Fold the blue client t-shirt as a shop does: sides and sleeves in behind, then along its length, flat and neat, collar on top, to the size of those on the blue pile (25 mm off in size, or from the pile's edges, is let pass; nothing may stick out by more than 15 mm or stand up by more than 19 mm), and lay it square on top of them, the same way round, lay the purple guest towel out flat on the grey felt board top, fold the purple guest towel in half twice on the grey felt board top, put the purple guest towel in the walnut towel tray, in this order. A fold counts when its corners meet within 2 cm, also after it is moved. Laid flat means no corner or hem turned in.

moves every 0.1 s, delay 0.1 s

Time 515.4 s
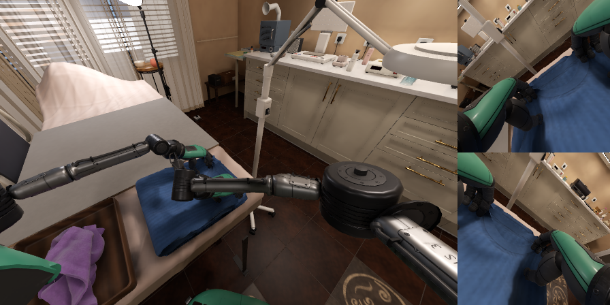C542 R495619327508599507580489560046t515517624i521579625m505577625r487576621l472576610e551558286 L471619358509599507420511441039t515479624i521426625m504425625r488424621l472426609e390558281 E512535

R503501502501500498500t500490500i500505500m499507500r500507500l500504500e499507498 L503500502501500498500l500496500
R502501502501500498500m499504500r500502500e500507498 L502500502t500511499i501492499m500494500r500493500l500495500
R502500502t500496500i500504500m499504500r500498500l500500499e500506498 L501500502501500499500t500511500i501492500m500498501r500493500l500495500
R502500502501500499500t500500501i500500501m500500501l501500500 L501500502m500500501
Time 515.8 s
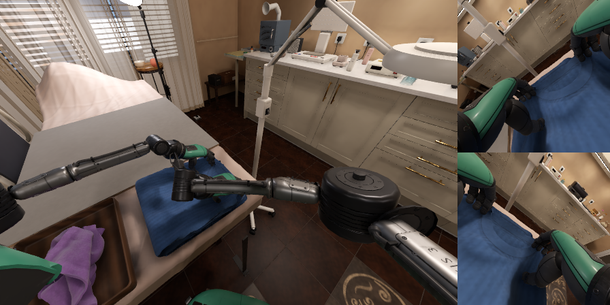C542 R496618328511599508579487559059t515510624i521584625m504584625r487582621l472581610e551560285 L472618359511599508420513441056t515489623i521417624m504418625r488416621l472420610e391558281 E512535

R502501501m500499500r500503500l501505500 L501500501t500506500m500500501r500498500l500499500
R502501501r500504500l500506500 L502500501t500502500i500500501m500499500r500502500l500500499
Rt500497500i500502500m500501500r500506500l500506500 Lt500501501m500497500r500501500l500497500
R502500502501500499500m500502500 L502500502500500499500t500501501m500496500l500495500
